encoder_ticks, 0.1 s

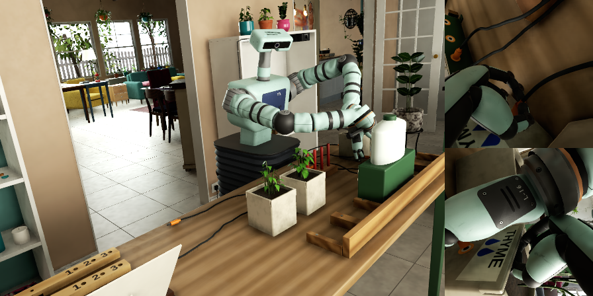R joints 84 29 -61 63 139 -67 -77, 587 59 110, 32 39 -86, -53 83 17, 0, tips 14 34 90, 17 42 90, 6 38 53. L joints 120 30 -123 91 100 -39 23, 543 37 39, 17 45 -87, -39 85 36, 0, tips 17 -31 90, 20 -46 92, 6 -37 53. Torso joints 206. Base. Camera 1164 -1342 564, -70 65 -29, 70 71 -9
3001,2382,1348,2760,3626,1284,1169,0,14,34,90,17,42,90,6,38,53,3413,2387,647,3081,3190,1603,2311,0,17,-31,90,20,-46,92,6,-37,53,206,0,0,2048

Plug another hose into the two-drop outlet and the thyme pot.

2980,2394,1351,2796,3600,1314,1147,0,16,42,86,18,34,87,6,38,53,3387,2414,679,3053,3282,1580,2215,0,15,-39,86,18,-37,87,6,-37,53,205,0,0,2048
